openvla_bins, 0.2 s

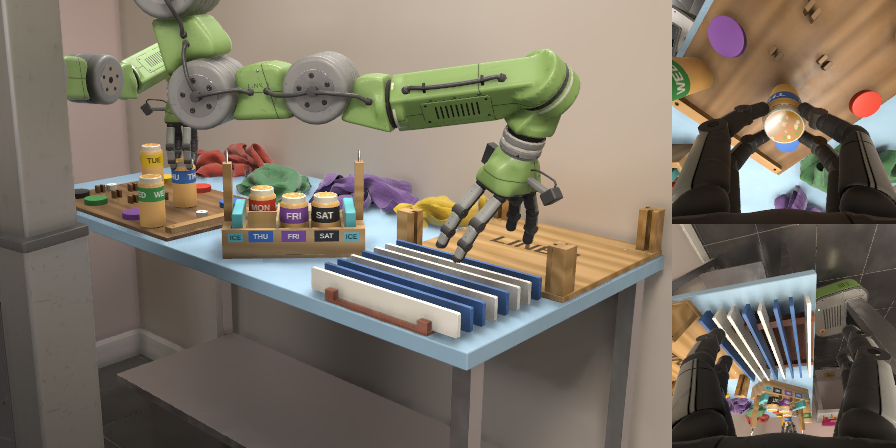R 225 21 1302, -21 83 52, -80 16 -58, 126, tips 18 -74 147, 18 74 147, -18 74 147, -18 -74 147. L -355 -145 2031, 0 96 27, 2 -27 96, 31, tips 19 22 146, 18 -25 147, -18 -24 147, -18 24 147. Base. Camera 532, 0 -96 -27

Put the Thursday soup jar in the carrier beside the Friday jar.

128 128 128 128 128 128 255 128 128 128 128 128 128 128 128 128 128 128 128 131 112 122 128 128 128 33 127 127 128 128 130 127 128 130 127 128 126 127 128 128 128
